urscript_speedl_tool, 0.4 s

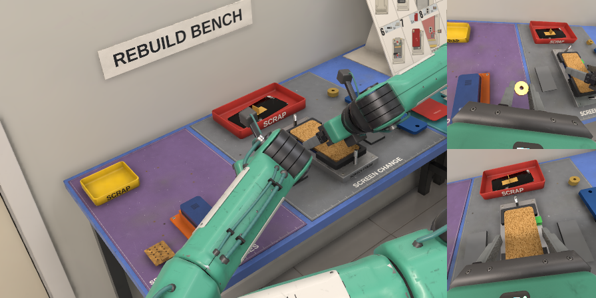R 158 680 961, -40 70 59, 82 0 57, 88. L -3 632 788, -21 68 70, 95 -1 30, 28. Base. Camera 719, -6 58 81, 99 11 0

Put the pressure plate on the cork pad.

speedl(in_tool([0.057, 0.069, -0.053, 0.01, 0.04, 0.00]), a=5) # right
rq_move(51) # right
speedl(in_tool([0.000, 0.000, 0.000, 0.00, 0.00, 0.00]), a=5) # left
rq_move(255) # left
set_base([0.000, 0.000, 0.000])
